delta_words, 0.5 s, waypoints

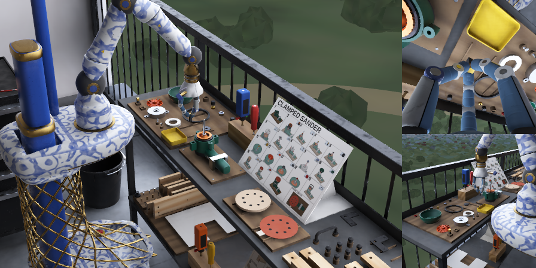R -39 1171 2180, -3 100 3, -48 -4 87, 5, tips 0 -8 146, 11 6 147, -10 5 147. Base. Camera 1298, 0 50 86, 100 0 0

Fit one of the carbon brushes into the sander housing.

R right 86 up 5 near 82 tipaway 0 close 5t500504498i488497495m512497494 B500500500
